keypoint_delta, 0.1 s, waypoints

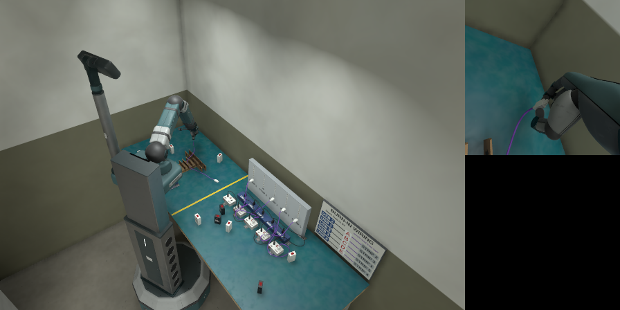R -265 1502 1969, 2 100 1, 19 -1 98, 5, tips 18 32 106, 19 58 108, 7 45 63. Base. Camera 1617, 1 65 76, 100 -1 0

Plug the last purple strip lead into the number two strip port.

R483528525501501508500500499t500501499i501494497m500500500 B500500500
